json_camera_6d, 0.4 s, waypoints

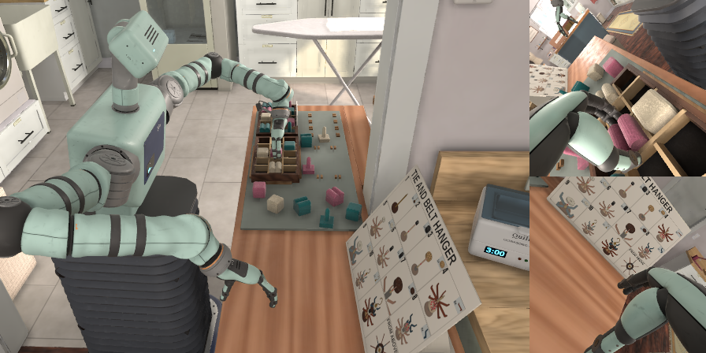R -34 246 886, 2 82 57, 100 3 -8, 81, tips 13 -10 103, 18 89 104, 3 90 105. L 41 -86 1524, 3 82 57, 4 -57 82, 47, tips 12 -10 104, 18 -69 105, 4 -69 105. Base. Camera 849, -3 -82 -57
{"right": {"position": [-0.034, 0.246, 0.886], "rotation": [0.080, -0.568, 0.819, 0.997, 0.027, -0.079], "gripper": 0.081, "thumb": [0.013, -0.010, 0.103], "index": [0.018, 0.089, 0.104], "middle": [0.003, 0.090, 0.105]}, "left": {"position": [0.041, -0.086, 1.524], "rotation": [-0.999, -0.004, 0.052, 0.045, -0.572, 0.819], "gripper": 0.047, "thumb": [0.012, -0.010, 0.104], "index": [0.018, -0.069, 0.105], "middle": [0.004, -0.069, 0.105]}, "base": [0.000, 0.000, 0.000]}

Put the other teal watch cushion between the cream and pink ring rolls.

{"right": {"position": [-0.035, 0.246, 0.886], "rotation": [0.080, -0.568, 0.819, 0.996, 0.026, -0.080], "gripper": 0.081, "thumb": [0.013, -0.010, 0.103], "index": [0.018, 0.089, 0.104], "middle": [0.003, 0.090, 0.105]}, "left": {"position": [0.040, -0.087, 1.523], "rotation": [-0.999, -0.003, 0.052, 0.045, -0.572, 0.819], "gripper": 0.049, "thumb": [0.012, -0.009, 0.104], "index": [0.018, -0.069, 0.105], "middle": [0.004, -0.070, 0.105]}, "base": [0.000, -0.001, 0.000]}
